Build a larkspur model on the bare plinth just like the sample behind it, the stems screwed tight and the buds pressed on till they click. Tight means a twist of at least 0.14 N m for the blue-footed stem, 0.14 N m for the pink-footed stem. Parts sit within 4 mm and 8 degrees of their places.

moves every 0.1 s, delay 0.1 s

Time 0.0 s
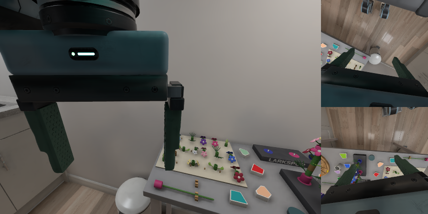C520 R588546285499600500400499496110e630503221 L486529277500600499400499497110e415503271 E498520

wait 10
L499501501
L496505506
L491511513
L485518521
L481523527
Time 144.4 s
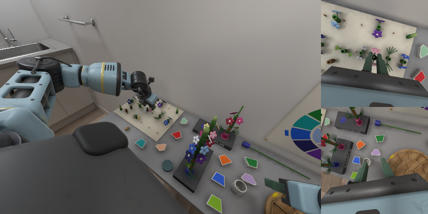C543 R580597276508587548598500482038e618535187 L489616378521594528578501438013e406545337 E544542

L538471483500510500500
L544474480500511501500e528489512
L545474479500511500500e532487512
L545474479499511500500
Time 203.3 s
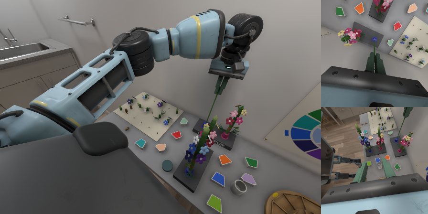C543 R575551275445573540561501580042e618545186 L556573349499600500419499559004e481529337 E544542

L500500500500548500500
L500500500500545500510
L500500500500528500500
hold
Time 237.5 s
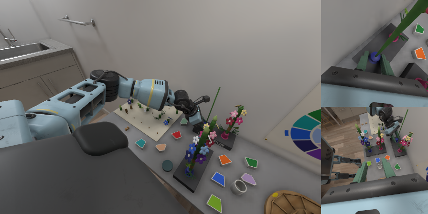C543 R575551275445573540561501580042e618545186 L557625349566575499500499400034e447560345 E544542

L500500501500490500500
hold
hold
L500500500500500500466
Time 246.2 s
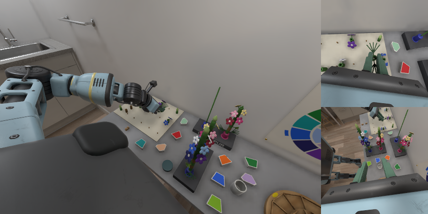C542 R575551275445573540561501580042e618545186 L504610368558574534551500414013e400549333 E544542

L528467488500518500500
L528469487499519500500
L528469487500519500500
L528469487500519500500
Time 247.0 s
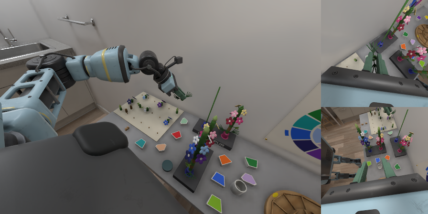C543 R575551275445573540561501580042e618545186 L528582357567574498498499400013e417544342 E544542

L526468487500518500500
L526469487500518500500
L526469487500518500500
L525470488500518500500e536488504
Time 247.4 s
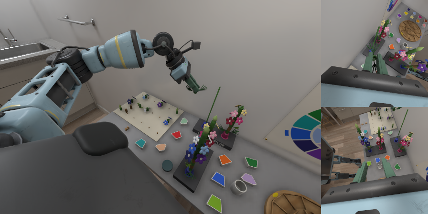C543 R575551275445573540561501580042e618545186 L539568351564574479470499405013e432541345 E544542

L523472489500516500500
L517479492500512500500
L511488494500508500500
L505493498500504499500
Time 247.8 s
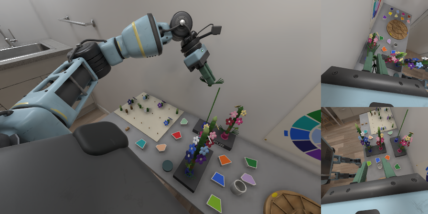C542 R575552276445573540561501580042e618545186 L548559348558574466450499413013e445538346 E544542

L502498499
L500500500
L500500500
L502500501
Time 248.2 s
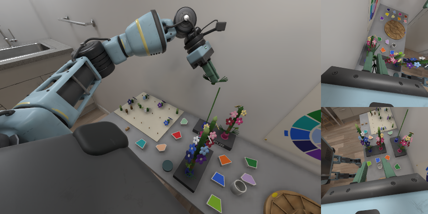C543 R575552276445573540561501580042e618545186 L549558347558573464448499414013e446538346 E544542

L510502502
L518504503
L520507503
L517509503
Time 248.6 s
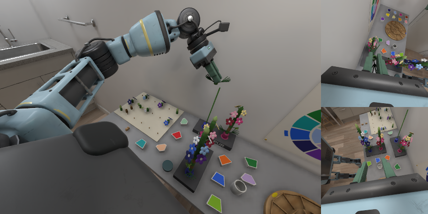C543 R575552276445573540561501580042e618545186 L554559348558574464448499414013e452538346 E544542

L510511502
L504513501
L500517500
L499522500
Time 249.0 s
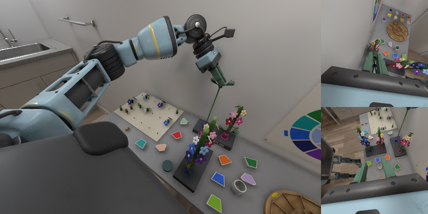C543 R575552276445573540561501580042e618545186 L558564348558574464448499414013e454541346 E544542

L500531500
L500539500500501500500
L500543500e497515501
L500543500
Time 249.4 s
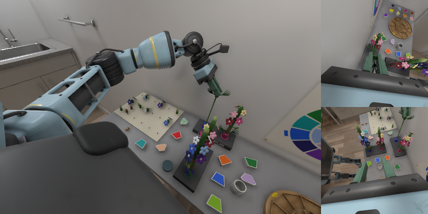C543 R575552276445573540561501580042e618545186 L558576348557574464448499415013e453546346 E544542

L500543500
L500542500
L500544500
L500543500
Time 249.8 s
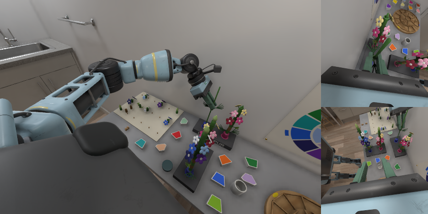C543 R575551275445573541561501580042e618545186 L557596348557573464448499415013e452555345 E544542

L500540500
L500534500
L500524500
L500515500
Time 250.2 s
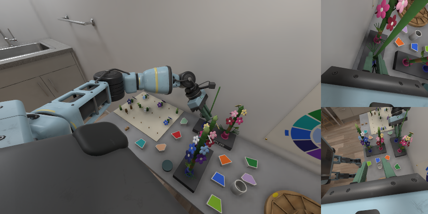C543 R575551275445573540561501580042e618545186 L557612348557573464448499415013e453562344 E544542

L499507500
hold
hold
hold
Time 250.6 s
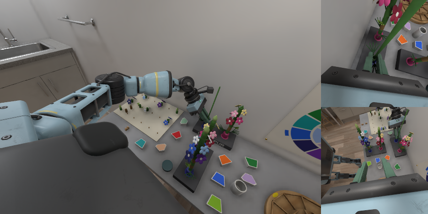C543 R575551275445573540561501580042e618545186 L557615348557573464448499415013e453563344 E544542

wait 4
L500499500500500500510
hold
hold
hold
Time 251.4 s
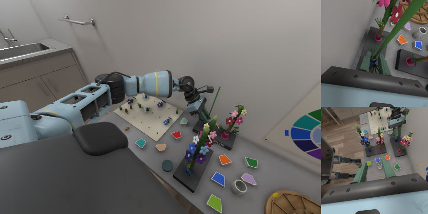C543 R575551275445573540561501580042e618545186 L557615348557573464448499415023e453563344 E544542

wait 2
L496494503
L490488507500500500503
L483482510
L476482512
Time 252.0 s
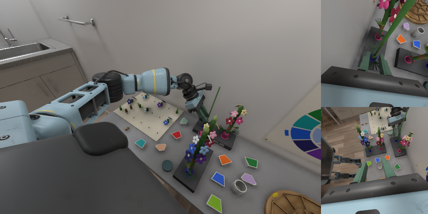C543 R575551275445573540561501580042e618545186 L553610350557573464448499415026e449561345 E544542

L466489516500498500500e469490502
L457499517500497500500
L452503518500497500500
L451505518499498501500
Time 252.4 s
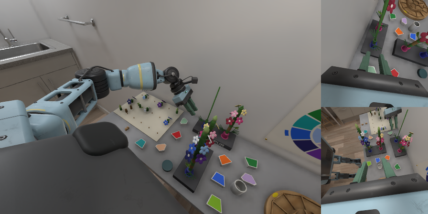C543 R575551275445573541561501580042e618545186 L536608357559574466451499413026e433558345 E544542

L451505518500498500500
L452505518500497500500
L451505518500497500500
L452505518499498500500
